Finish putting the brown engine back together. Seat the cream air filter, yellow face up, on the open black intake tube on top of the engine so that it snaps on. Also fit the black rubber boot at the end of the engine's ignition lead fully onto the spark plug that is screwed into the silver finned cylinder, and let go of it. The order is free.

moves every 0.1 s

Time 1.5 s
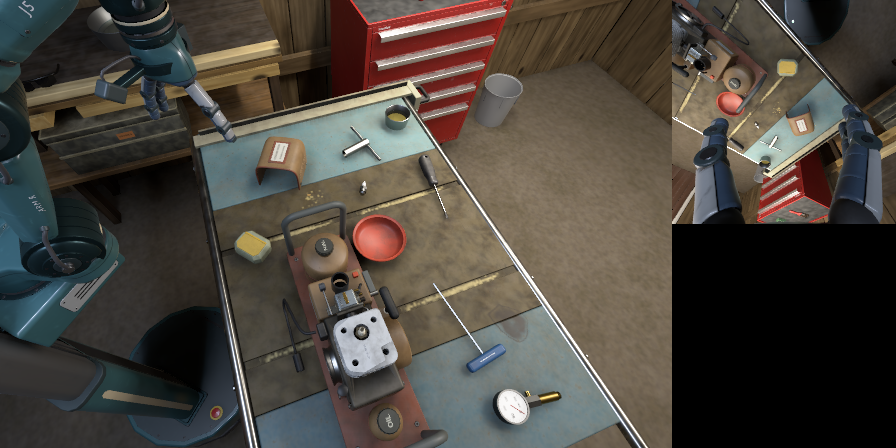C559 R447588345500600500410500544106t500437622i510562623m490562623e404561322

R499500500t500501500i500499500m500499500
R499506501501504500500t500509500i500491500m500491500
R498516501502510499500t500508502i500497501m500497501
R497530502503518497500t500516504i500488503m500488503
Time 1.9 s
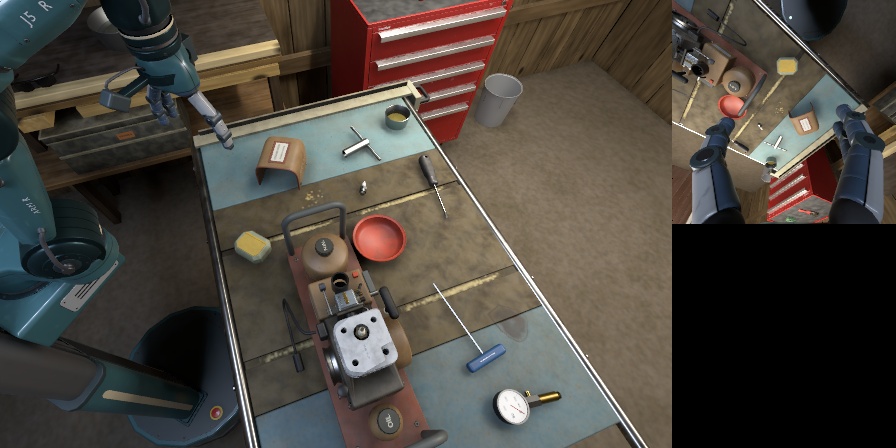C559 R447593346501600502415500553099t500444623i510557624m490557624e402561320

R495544503504525496500t500502499i500497499m500497499
R494552504505530496500i500498499m500498499
R494555504505532495500t500496497i500501498m500501498
R495556505504533494500t500500499
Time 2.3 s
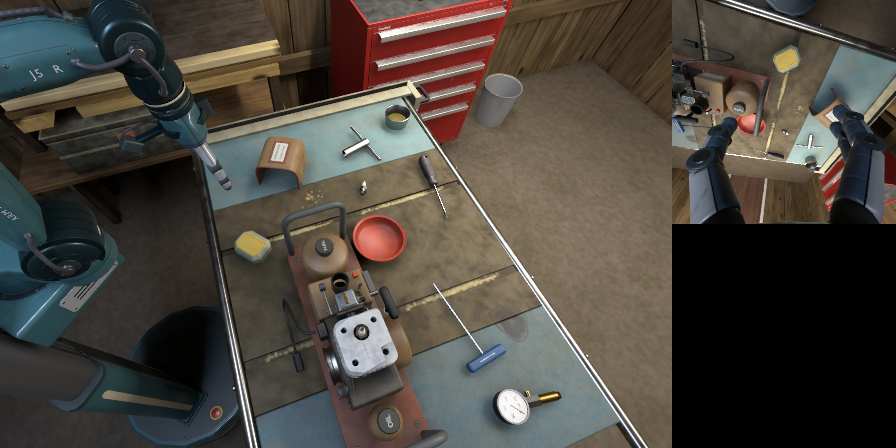C559 R445615347510599506446500584094t500446622i510554624m490554624e392559314

R495556505504533494500t500512502i500490501m500490501
R496556505503533493500t500501500i500498500m500498500
R496556505502533493500t500509501i500493501m500493501
R495556506501533493500t500495498i500503499m500503499e511500520
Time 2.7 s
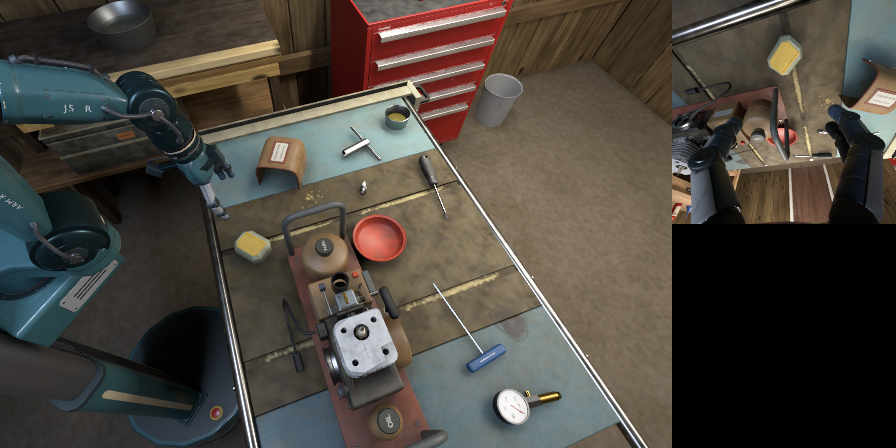C559 R444640349522598501493500600082t500452623i510548624m490548624e390559317

R495556506500533493500t500496499e522501528
R496552506499531493500e527503537
R497548505499529493500
R496542505499525494500
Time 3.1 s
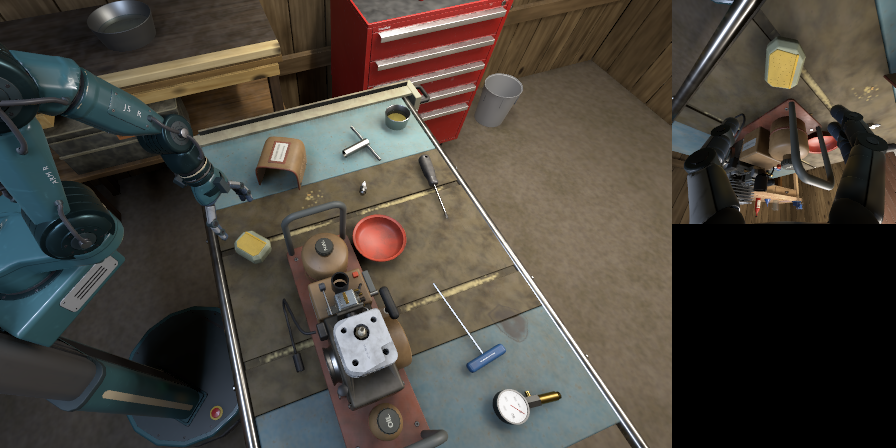C559 R443662351529595488537500593089t500447622i510551623m490551623e400561332

R496533505499519496500
R498523503499514497500e519512523
R499511500
hold
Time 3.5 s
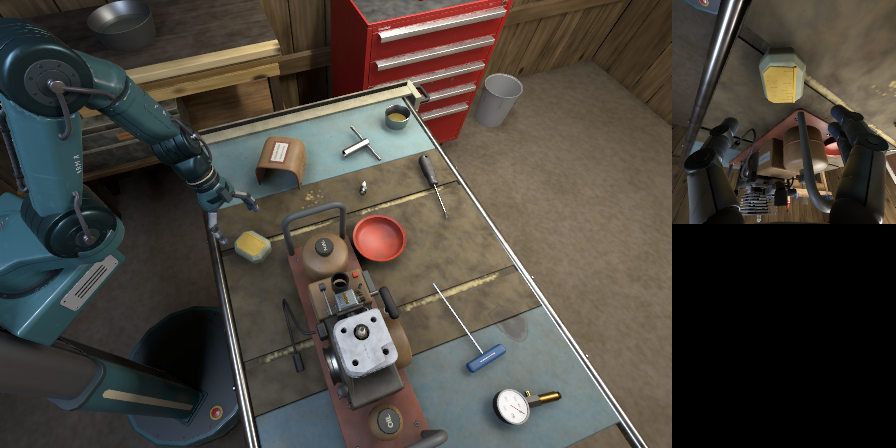C559 R442670352529594482552500586090t500447622i510551623m490551623e408565343

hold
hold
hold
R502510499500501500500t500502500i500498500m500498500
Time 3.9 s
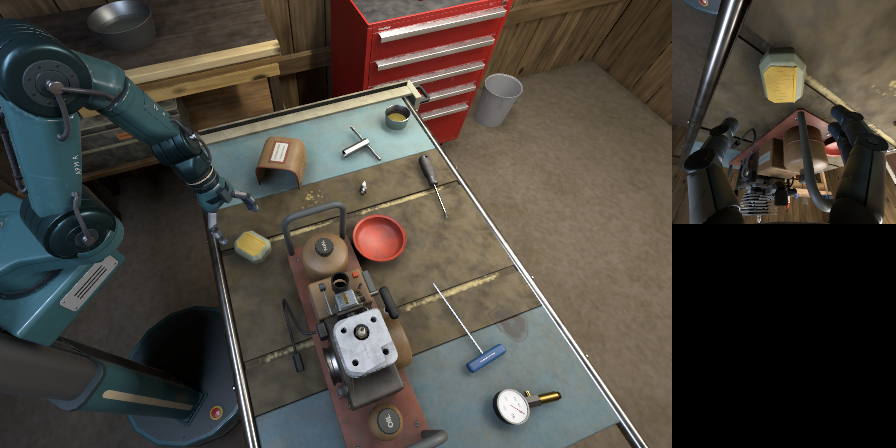C559 R442671352530594482552500586090t500447622i510551623m490551623e408565343

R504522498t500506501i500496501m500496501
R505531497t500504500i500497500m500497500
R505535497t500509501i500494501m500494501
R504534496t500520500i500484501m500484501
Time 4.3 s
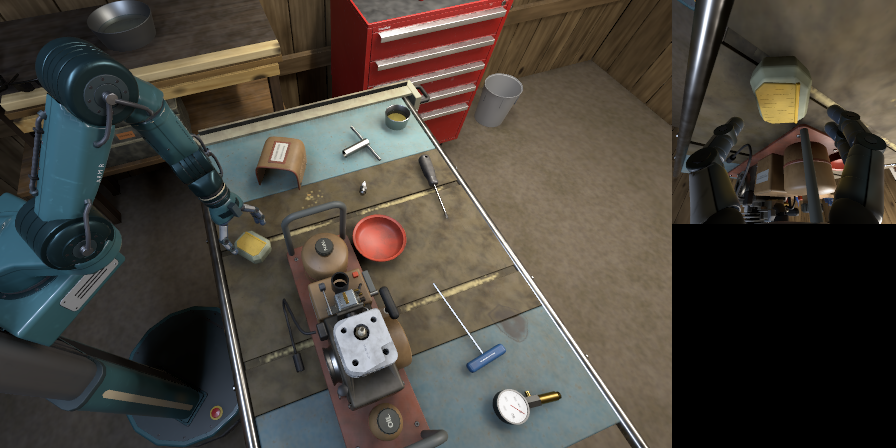C559 R445685351529594482552501585078t500454623i510547624m490547624e417574349

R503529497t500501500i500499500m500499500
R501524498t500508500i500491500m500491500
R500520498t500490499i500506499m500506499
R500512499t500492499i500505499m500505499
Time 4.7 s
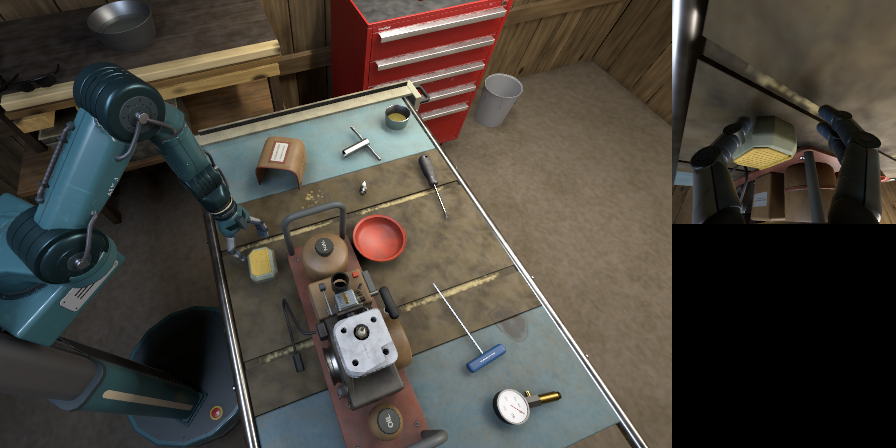C559 R446695350529594482552500585068t500458623i510541624m490541624e421585351

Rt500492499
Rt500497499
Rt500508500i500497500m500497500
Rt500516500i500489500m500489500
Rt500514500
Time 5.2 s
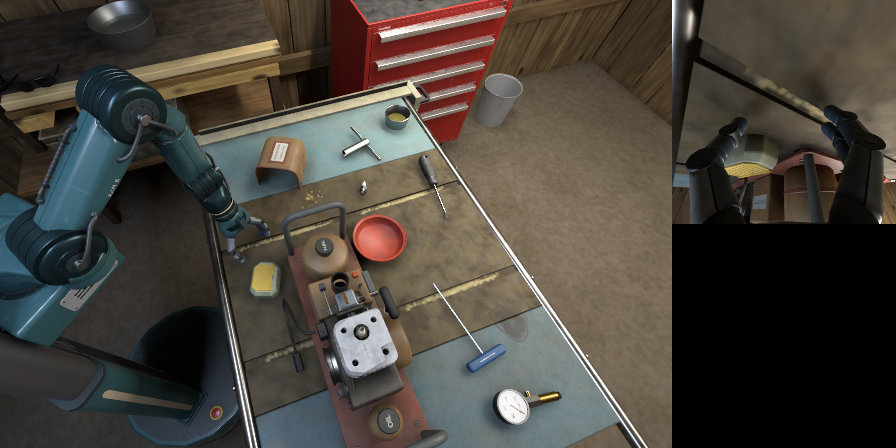C559 R446695350529594482552500585069t500459623i510543623m490543623e421585351

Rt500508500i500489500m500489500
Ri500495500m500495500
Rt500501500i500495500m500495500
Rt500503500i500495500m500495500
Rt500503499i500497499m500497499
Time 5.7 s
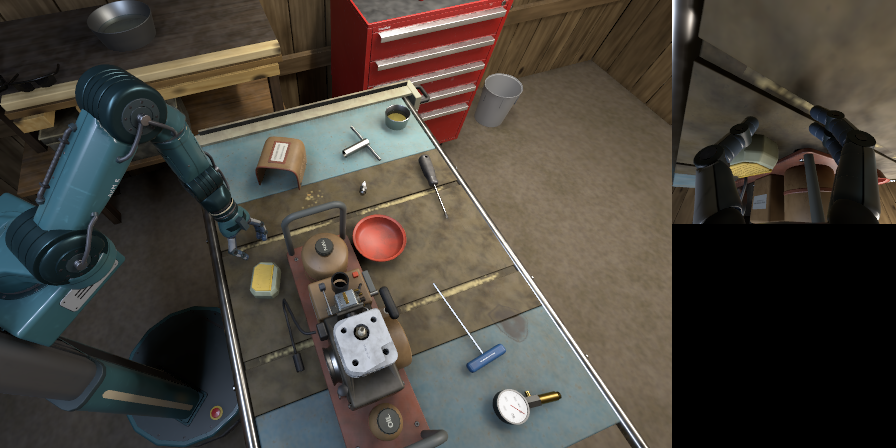C559 R446695350529594482552500585048t500468623i510531623m490531623e421585351

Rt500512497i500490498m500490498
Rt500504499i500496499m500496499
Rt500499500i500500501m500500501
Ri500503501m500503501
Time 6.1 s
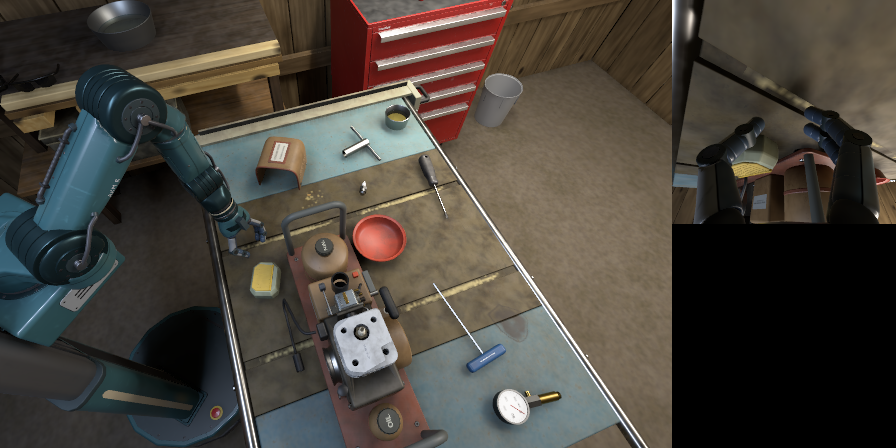C559 R446695350529594482552500585040t500473621i510527623m490527623e421585351

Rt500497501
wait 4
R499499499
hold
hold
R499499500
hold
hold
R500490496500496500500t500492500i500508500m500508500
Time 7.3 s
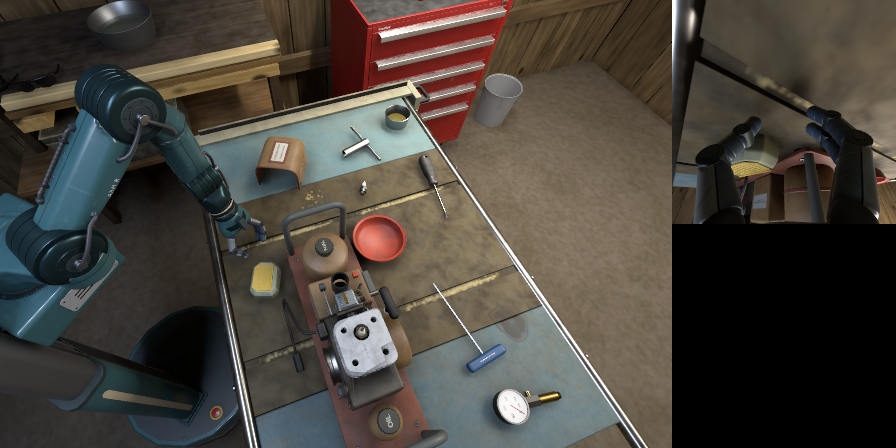C559 R446695350529594482552500585043t500471622i510529623m490529623e421585351

R501481492500492500500t500483500i500517500m500517500
R501476489500490500500t500476500i500524500m500524500
R501475488500489500500t500477500i500522500m500522500
R503475486500488500500t500484500i500518499m500518499
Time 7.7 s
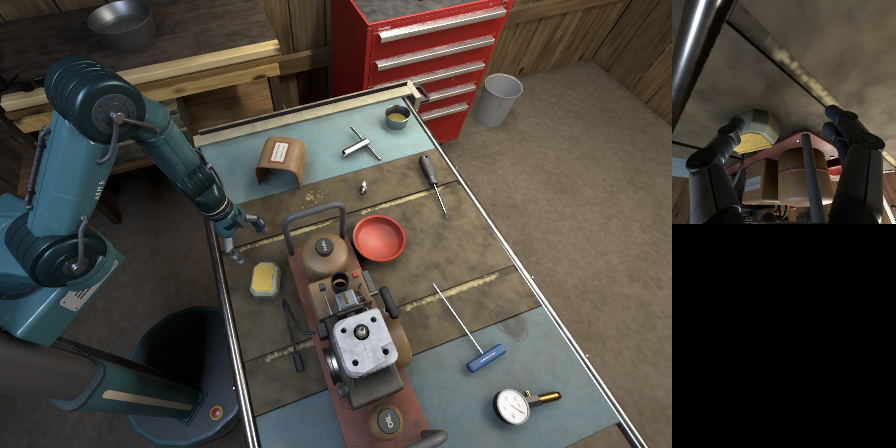C559 R446685347531594487540500592086t500449623i510549624m490549624e419577343

R504477483500488500500t500490499e491483469
R505481479500487500500t500494499e491486465
R505484476500487499500t500497500i500502500m500502500e491489465
R505487475500487500500t500499500e492491466
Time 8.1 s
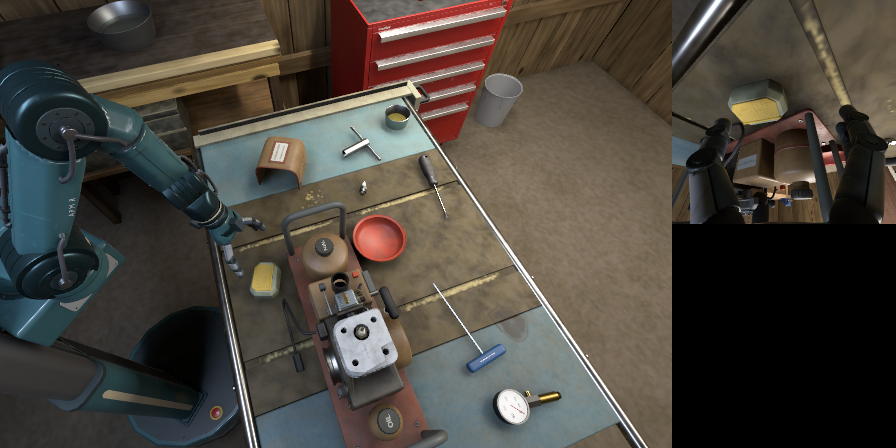C559 R449677338534594493522500598106t500439622i510560623m490560623e414570328

R506489475499487500500e493493468
R506490477499489500500e494494472
R505492480500491500500
R503495489500495500500
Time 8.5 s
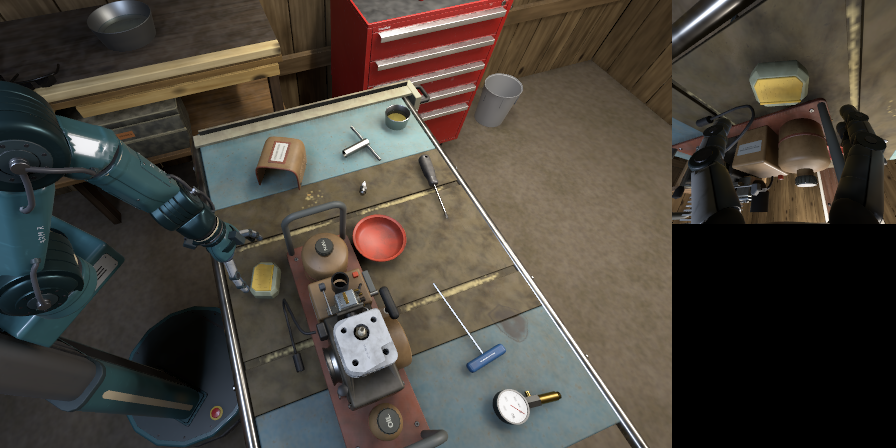C559 R451673328534594498505500600106t500440622i510560623m490560623e412567316

R500498497500498500500
hold
hold
hold
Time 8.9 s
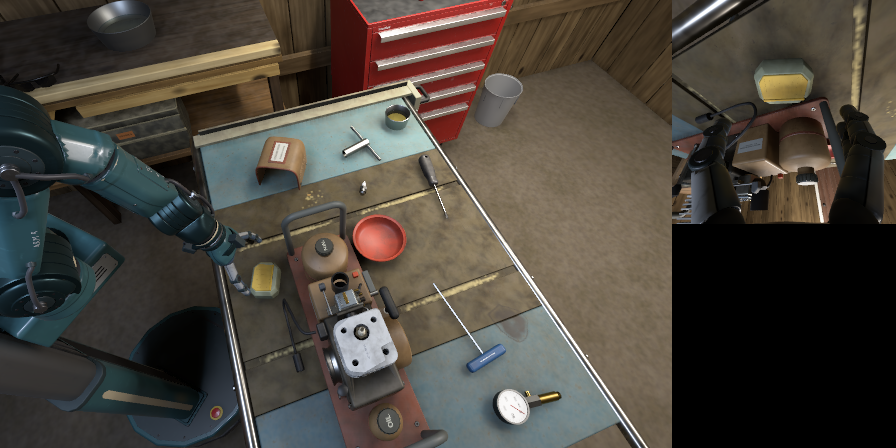C559 R451672327534594499503500600106t500440622i510560623m490560623e411567315

R500500500
R501505500t500503501i500498501m500498501
R504514501t500507502i500495502m500495502
R506523501t500505500i500495500m500495500
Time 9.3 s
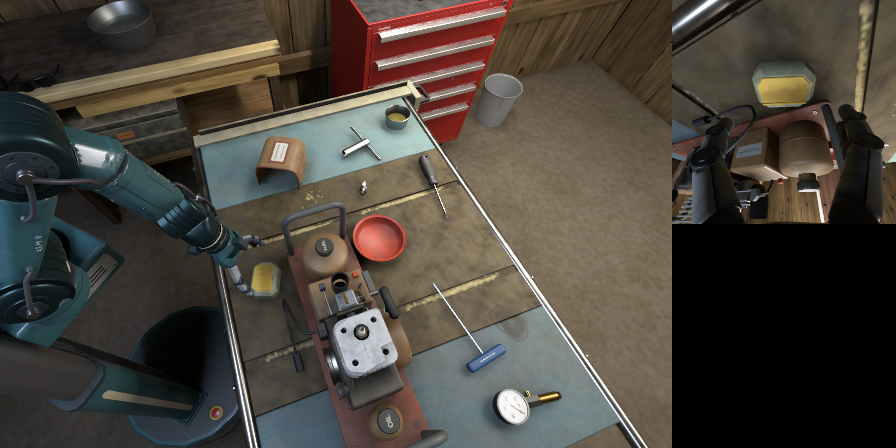C559 R453677327534594499503500600100t500443623i510558624m490558624e413569315

R507530501
R506532501e515529505
R504529500t500507501i500496501m500496501e511526503
R503525501t500499500i500500499m500500499e509523503
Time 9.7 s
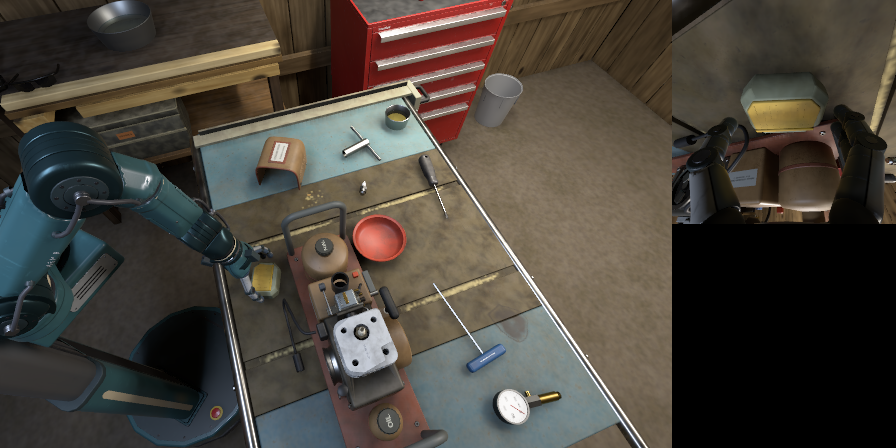C559 R456690327534594499503500600091t500447623i510553624m490553624e419581317

R502521501t500505501i500495501m500495501e510519505
R501514501t500496499i500502499m500502499
R500507501
hold
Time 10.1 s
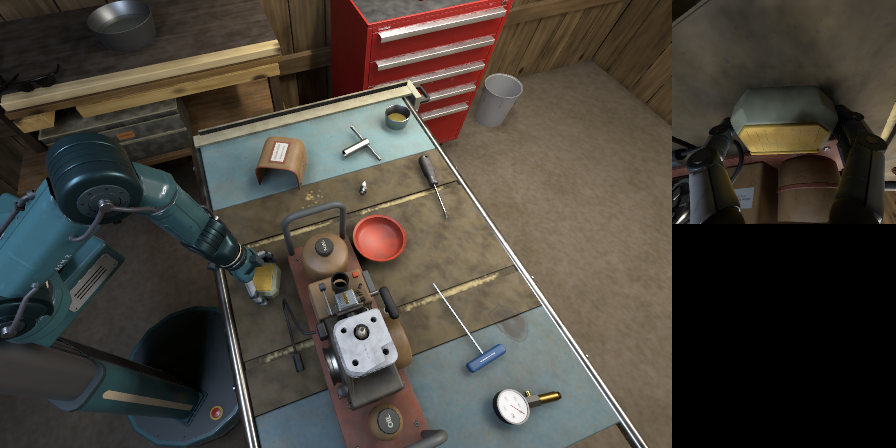C559 R456695327534594499503500600094t500445623i510554623m490554623e422587318

hold
Rt500509500i500492500m500492500
Rt500513500i500488500m500488500
Ri500488500m500488500
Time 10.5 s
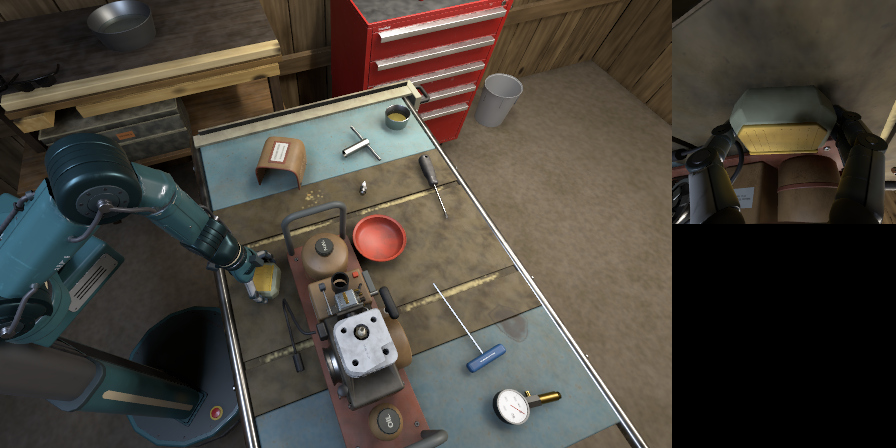C559 R456695327534594499503500600081t500452622i510547623m490547623e422587318

Rt500506500i500489500m500489500
Rt500508502i500492501m500492501
Rt500523501i500483501m500483501
Rt500537496i500475499m500475499
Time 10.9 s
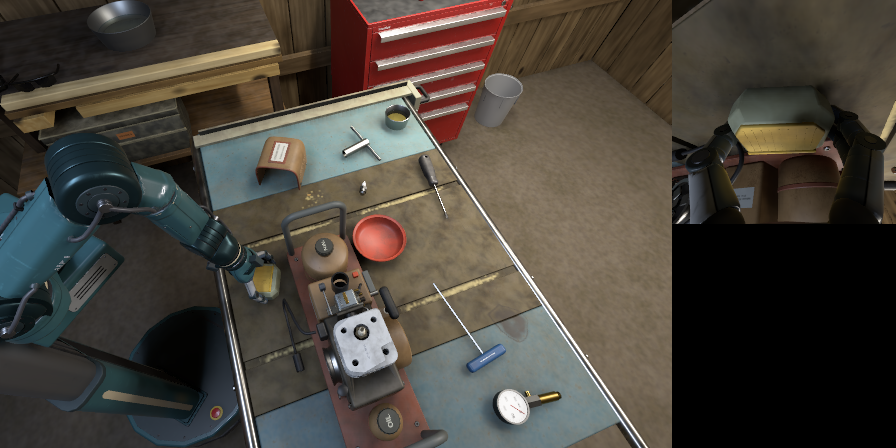C559 R456695327534594499503500600079t500452623i510545623m490545623e422587318

Rt500536496
Rt500537494i500470497m500470497
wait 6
R499500501
hold
hold
R500488501
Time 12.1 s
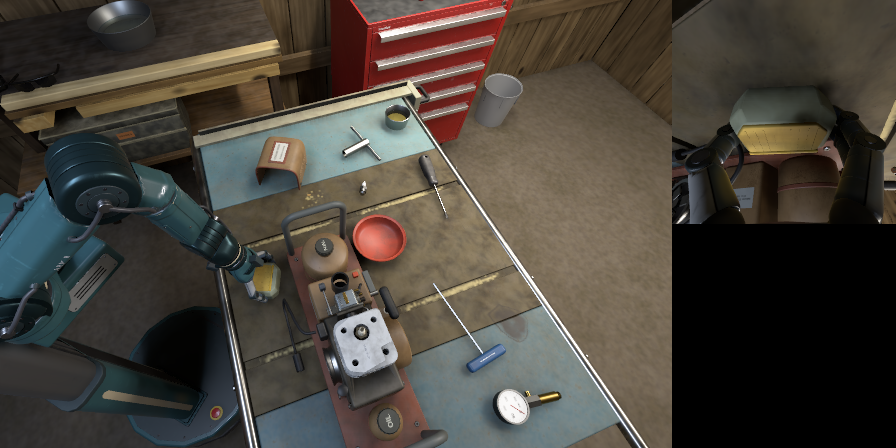C559 R456695327534594499503500600078t500454622i510546623m490546623e422587318

R501475501500501500500
R504464500500505500500
R507457498499511500500
R508459498499513500500
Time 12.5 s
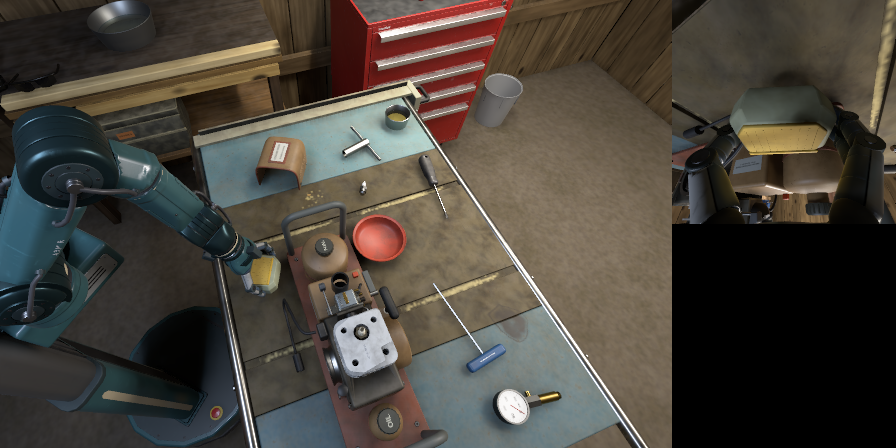C559 R458681326534594497511499599078t500454622i510546623m490546623e421574318

R508466500499512500500
R507469499499512500500e484481510
R507469498499513499500
R508466496499514499500
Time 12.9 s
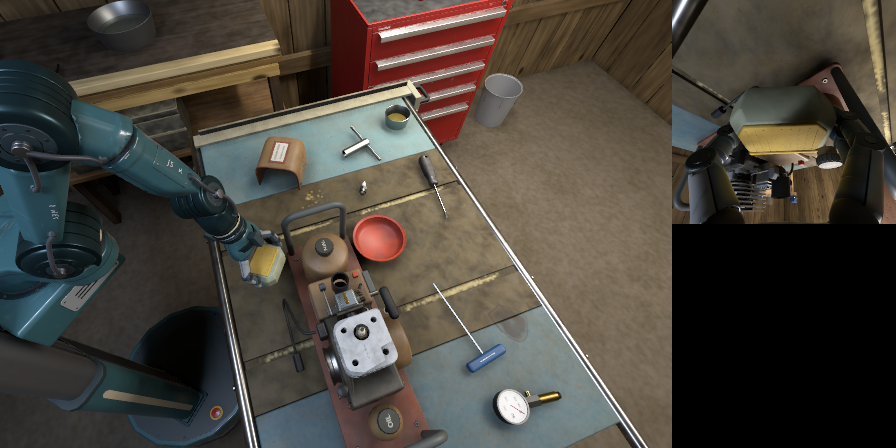C559 R462667326533594490529500596078t500454622i510546623m490546623e414564322

R510464496500514500500
R512462497500515501500
R519458495500520500500
R528455492500525500500
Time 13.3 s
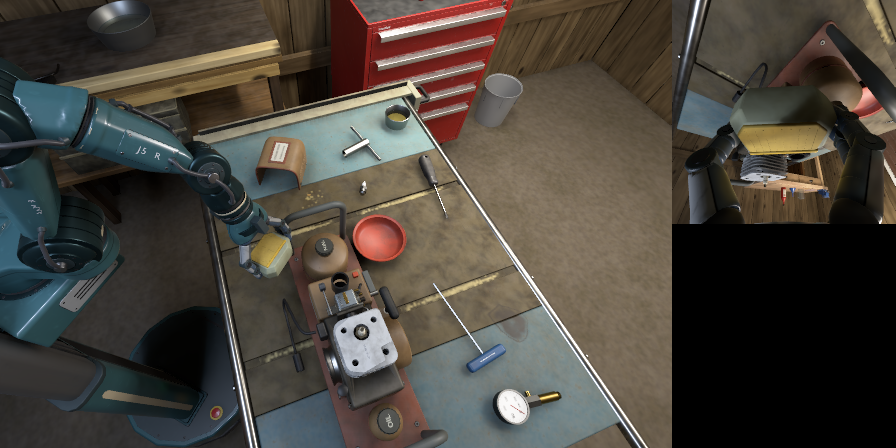C559 R468650323530594482551500586078t500454622i510546623m490546623e407562321

R538462488500526500500
R547472485500524500500
R553483482499523500500
R552492482499521499500
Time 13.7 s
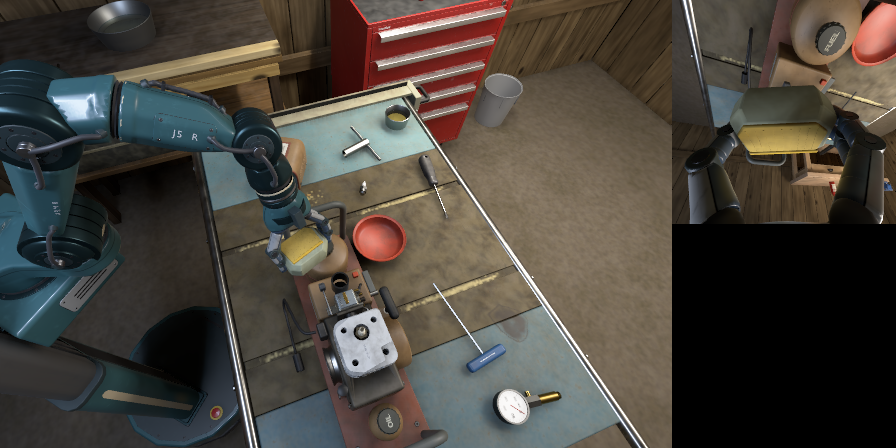C559 R487637317520594474579500562078t500454622i510546623m490546623e421567323

R541497486499516499500
R527498490499511499500
R513498494499506498500
hold
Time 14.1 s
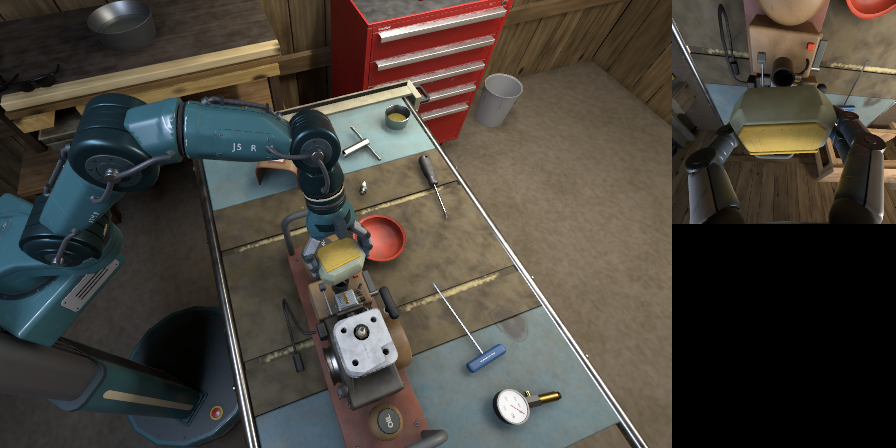C559 R500636312516594470588500547078t500454622i510546623m490546623e434577323

R499499499500500499500
hold
R499500500
R499501500
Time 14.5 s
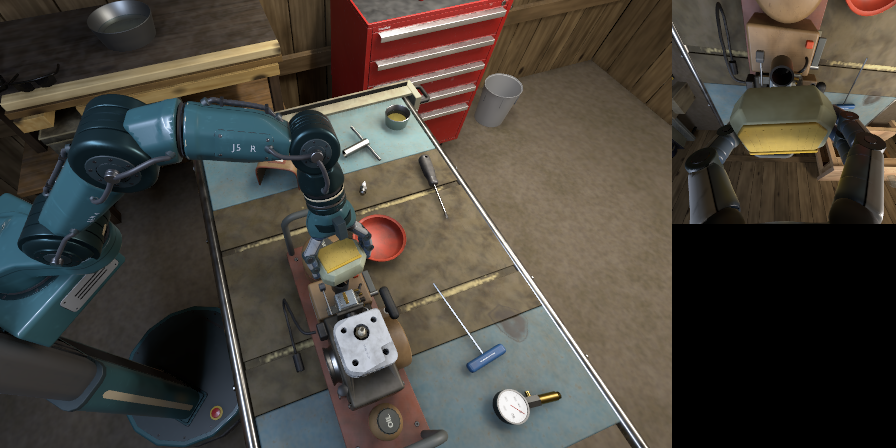C559 R500636312516594470588500547078t500454622i510546623m490546623e434577323

R499509500
R498519499
R498526498
R498529498
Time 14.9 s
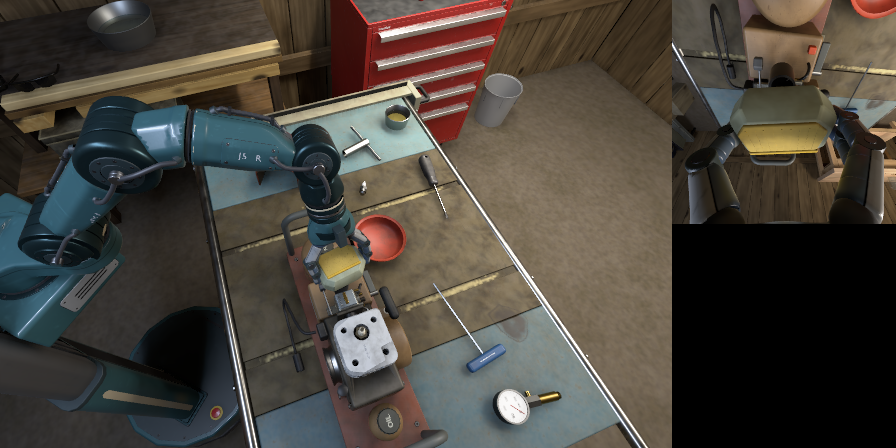C559 R500644312516594470588500547078t500454622i510546623m490546623e435578323

R499524499
R499517500
R498512500
R498509500
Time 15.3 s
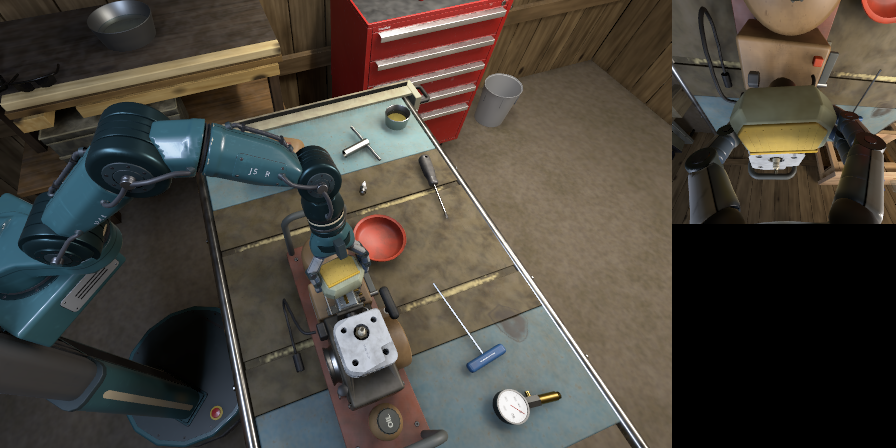C559 R500652312516594470588500547078t500454622i510546623m490546623e436580324

hold
R499501500
hold
hold
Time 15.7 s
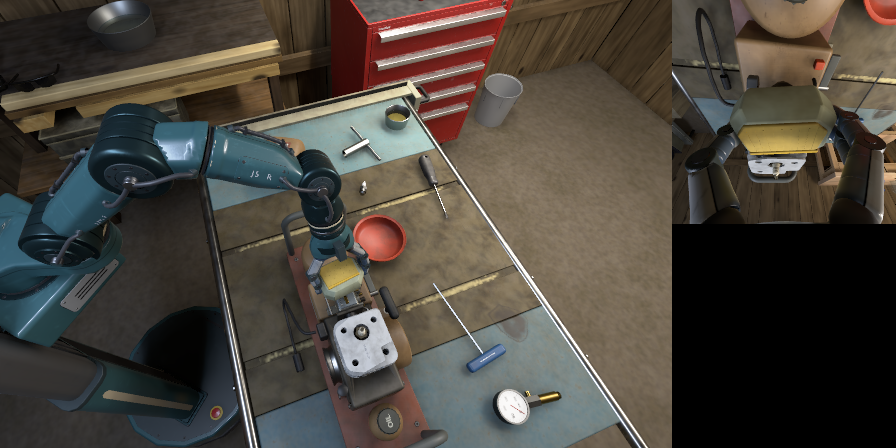C559 R500654312516594470588500547078t500454622i510546623m490546623e437581324

hold
hold
R498498499
hold
hold
R498499500
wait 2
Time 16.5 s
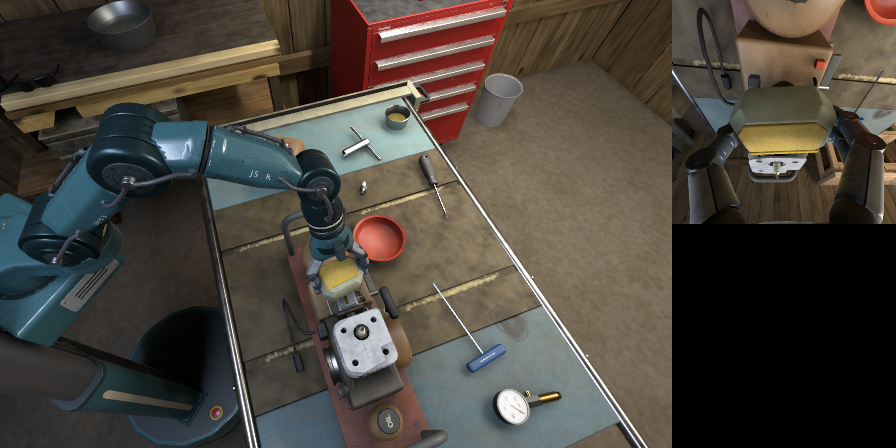C559 R500654312516594470588500547078t500454622i510546623m490546623e437580323

R499502500
R499505500
R498507500
R498507500
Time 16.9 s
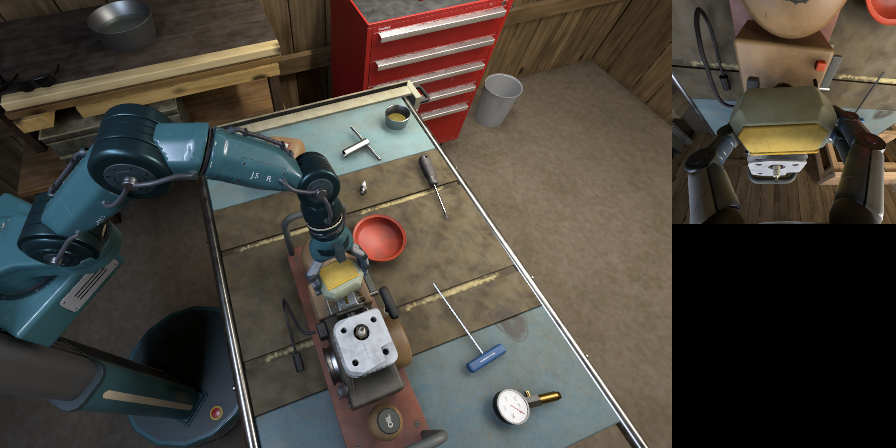C559 R500655312517594470588499547078t500454622i510546623m490546623e437581324

R498510500
R499512500
R499512500
hold
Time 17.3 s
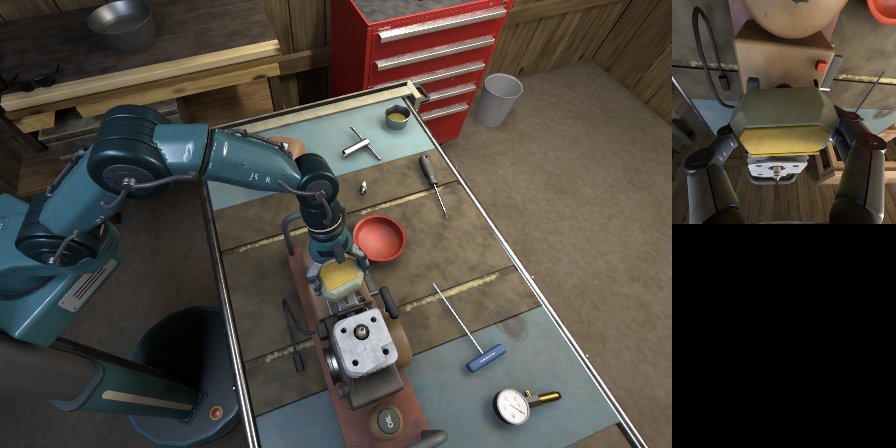C559 R500655311517594470588499547078t500454622i510547623m490547623e437581324

R499506501
R499502501
R499499501
R498497501
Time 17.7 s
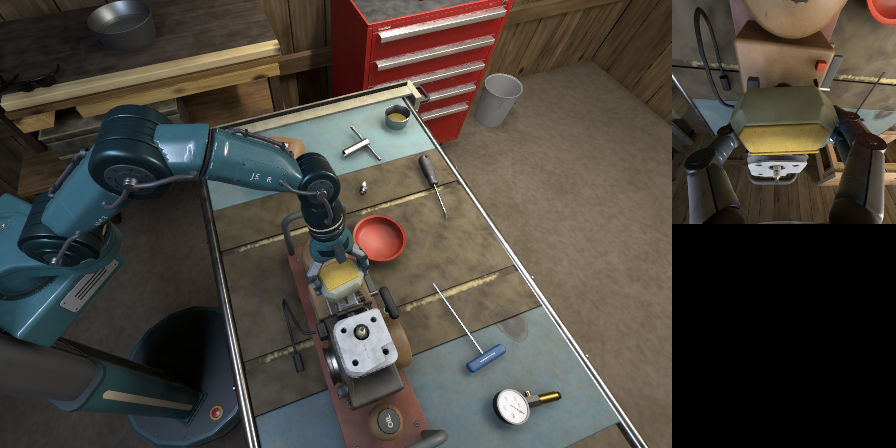C559 R500655311516594470588499547078t500454622i510546623m490546623e437581324

R498497501
hold
R498497501
hold
Rt500526498i500476499m500476499
R498498500t500509501i500492501m500492501
R498499500t500499500i500501500m500501500
Rt500498500i500502500m500502500
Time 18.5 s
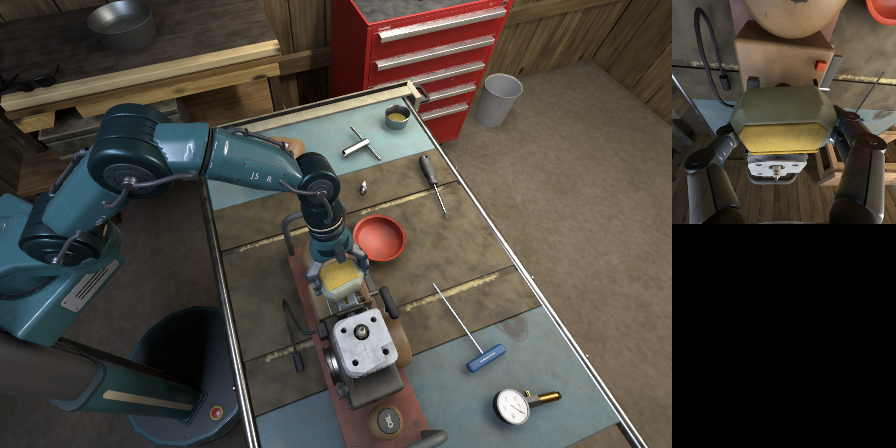C559 R500655311517594470588499547080t500453622i510547623m490547623e437580323

Rt500497500i500503500m500503500
Rt500497500i500504500m500504500
Rt500492500i500507500m500507500
R499500499t500494500i500504500m500504500
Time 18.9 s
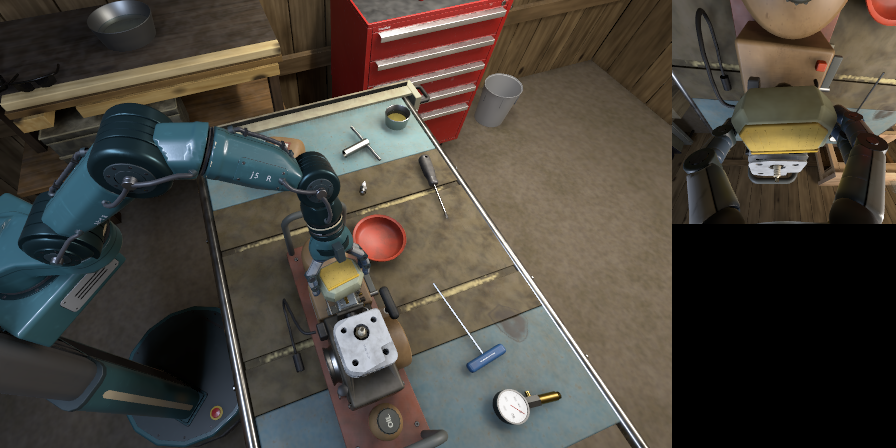C559 R500655312516594470588500547089t500449622i510552623m490552623e437580324

Rt500496500i500502500
R499498500t500498500i500502500m500502500
R498488501t500497500i500504500m500504500
R497475500t500503500i500496500m500496500
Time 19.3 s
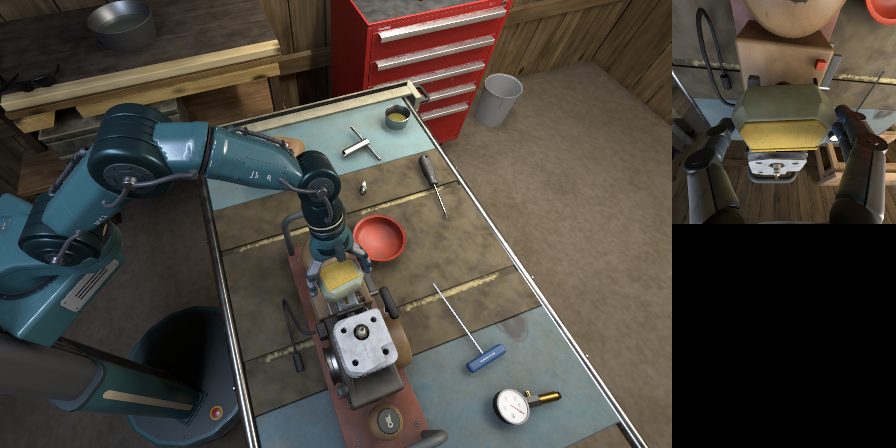C559 R500653312516594470588500547098t500443622i510556623m490556623e436580324

R494462495501500500500t500514500i500488500m500488500
R489456486502501501500t500513500i500488500m500488500
R480469470504502501500t500510500i500489500m500489500
R472487455506503502500t500505500i500489500m500489500
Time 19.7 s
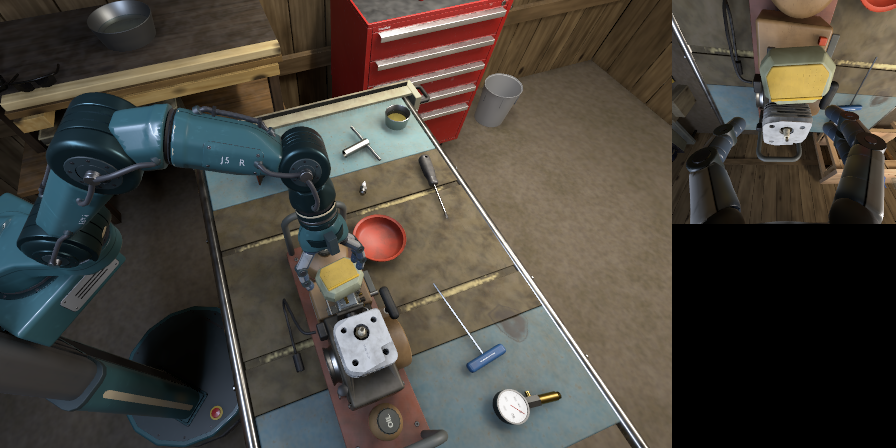C559 R495638306515595473589499546075t500455622i510545623m490545623e430573319

R469498447506504502500i500488500m500488500e479485464
R470504447507504502500t500504500i500488500m500489500
R471516451507503502500t500506500i500488500m500488500
R474528457508504502500t500508500i500489500m500489500
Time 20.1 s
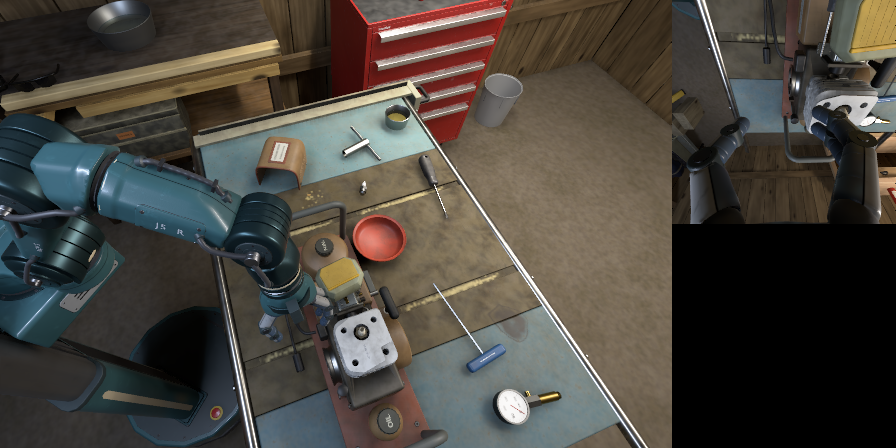C559 R483641283512598482591497541058t500459622i510532623m490532623e422568304

R481541469508504502500t500509500i500495500m500495500
R487551479507504501500t500509500i500495500m500495500
R492556487506503501500t500511500
R493554491506503501500t500507499i500492499m500492499
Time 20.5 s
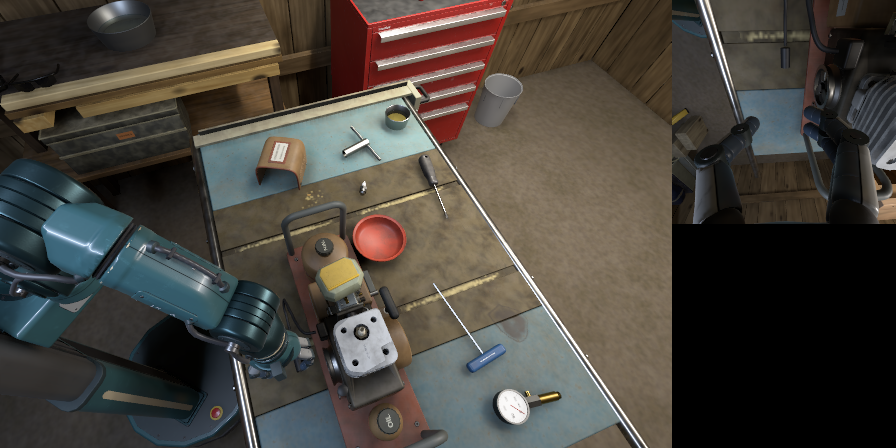C559 R477661273509599492593494535041t500470623i510525623m490525623e426573294

R494543494505502500500t500503500i500499500m500498500
R496528496503502500500t500506499i500496499m500496499
R498513498t500502500i500502500m500502500
R499504500
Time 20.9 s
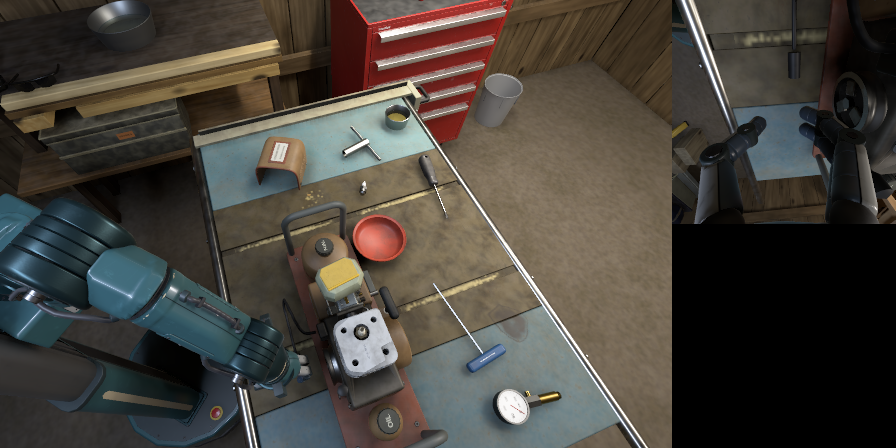C559 R475675271508600497595494532031t500476622i510521623m490521623e431579289

hold
hold
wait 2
R500499502
R500499503
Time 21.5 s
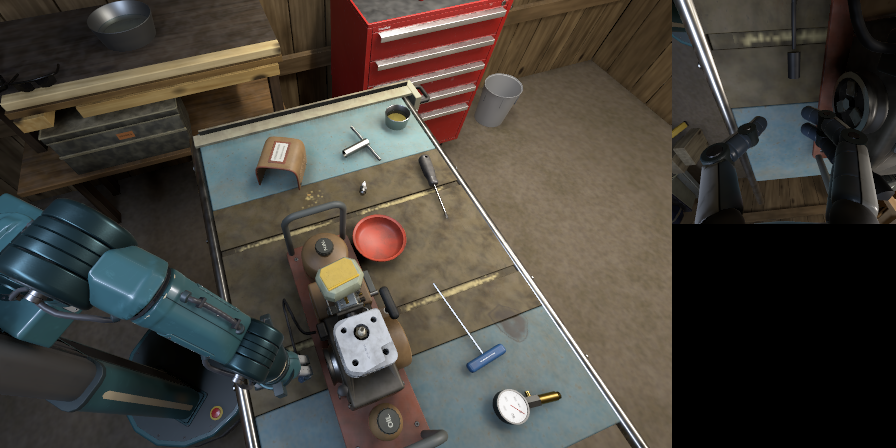C559 R475675271508600497594493532033t500476622i510523623m490523623e431580289

hold
hold
hold
R500510506
R500521511
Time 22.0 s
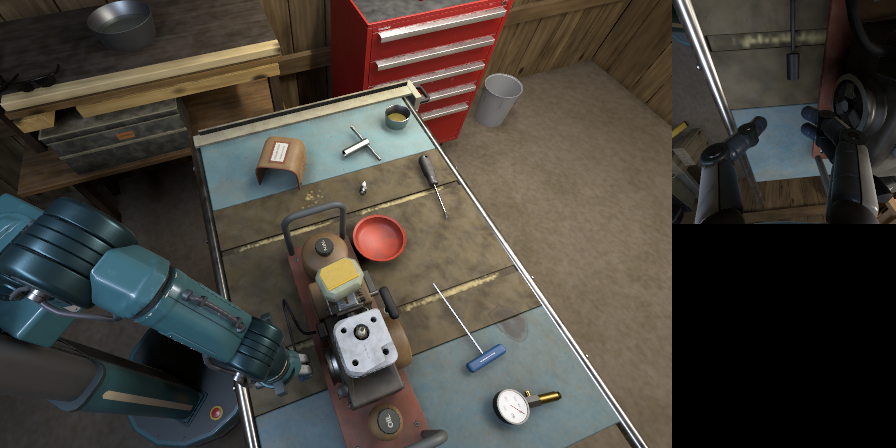C559 R475677272508600497595493532033t500476622i510523623m490523623e432580289

R501529516
R501532519501500499500
R501529518
R500524515500500500500
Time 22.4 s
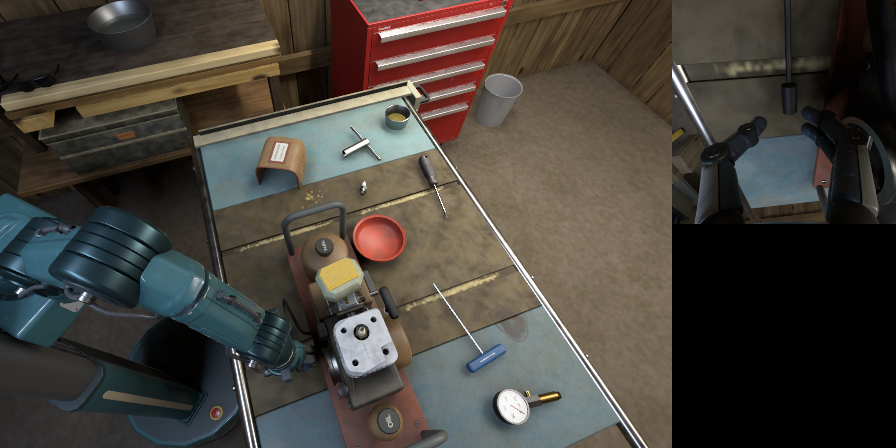C559 R476690279508600498595493532033t500476622i510523623m490523623e438587291

R500519511
R500515507
R500508504
hold
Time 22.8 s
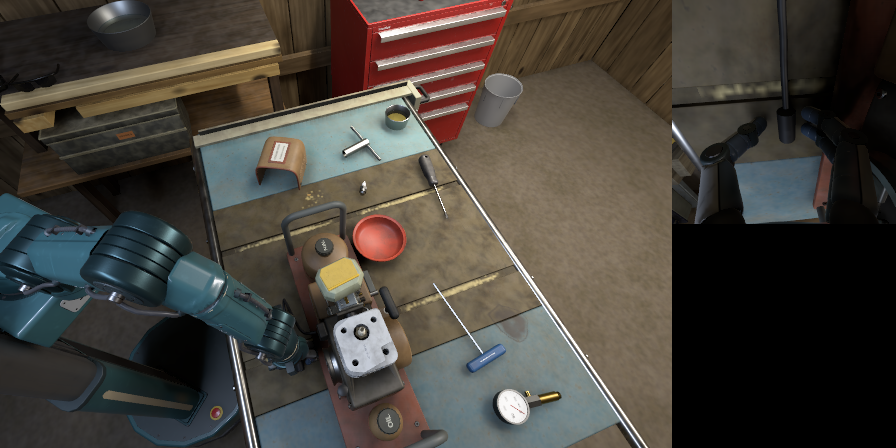C559 R477696282508600497595493532033t500476622i510523623m490523623e441592293

R499501501
Rt500503500i500496500m500496500
Rt500504500i500495500m500495500
hold
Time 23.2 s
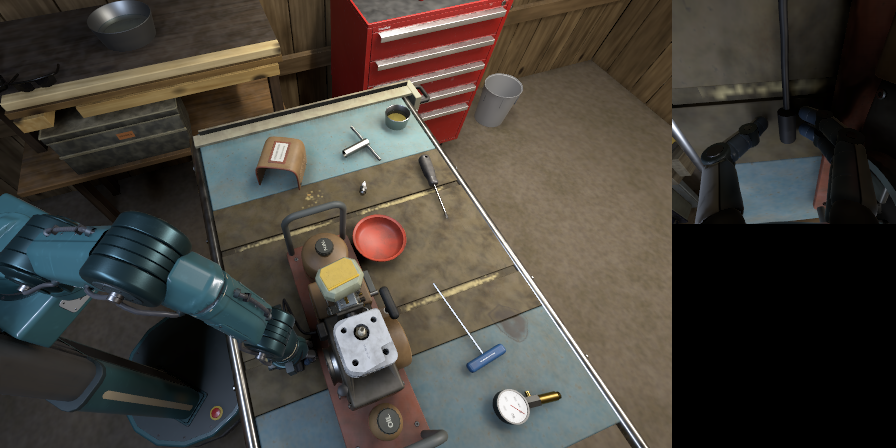C559 R476696282508600497595493532028t500478622i510520623m490520623e441592293

Rt500504500i500495500m500495500
Rt500504500i500495500m500495500
Rt500504500m500495500
Rt500504500i500495500m500495500
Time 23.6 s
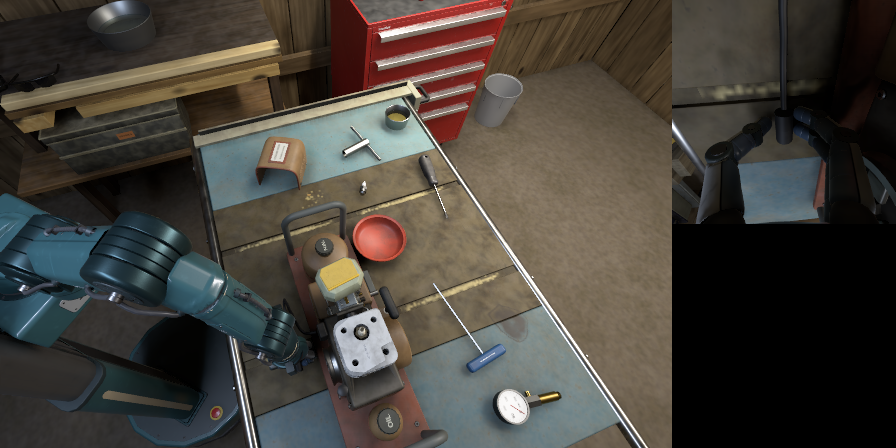C559 R476696282508600498595493532020t500481622i510515623m490515623e441592293

Rt500504500i500495500m500495500
Ri500495500m500495500
Rt500501501i500500499m500495500
Ri500499500m500499500
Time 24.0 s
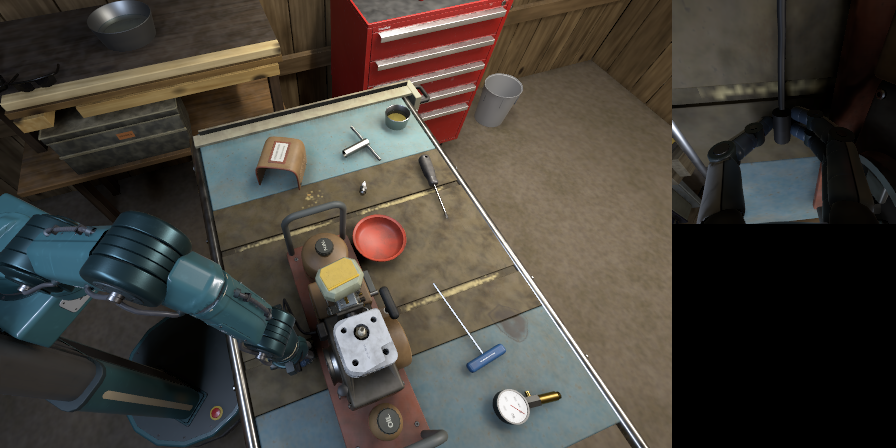C559 R476696282508600498595493532015t500483622i510513623m490511624e441592293

Rt500509497i500493497m500494497
Rt500517493i500486495m500488495
Rt500522489i500482492m500484492
hold
